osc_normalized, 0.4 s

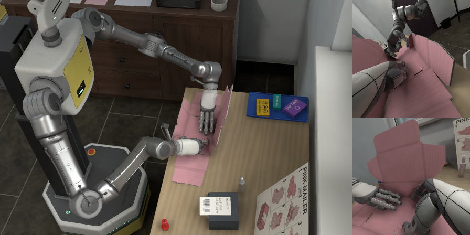R 576 -29 781, 1 74 -68, 100 -3 -2, 41, tips 12 11 131, 17 89 132, 6 47 80, -11 44 72. L 596 144 713, 3 -13 -99, -5 99 -13, 37, tips 31 -108 96, 29 -155 105, 5 -166 109, -19 -157 105. Base. Camera 807 -1146 2259, -17 63 -76, 98 19 -6

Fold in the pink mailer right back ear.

[0.001, 0.004, 0.002, 0.000, 0.000, 0.000, 0.18, 0.000, 0.000, 0.000, -0.001, 0.011, -0.001, 0.000, 0.000, 0.000, 0.000, 0.000, 0.000, 0.000, 0.000, 0.000, 0.000, 0.000, 0.000, 0.59, 0.000, -0.005, -0.008, 0.000, 0.000, 0.000, 0.000, 0.000, 0.000, 0.000, 0.000, 0.000, 0.000, 0.000, 0.000]
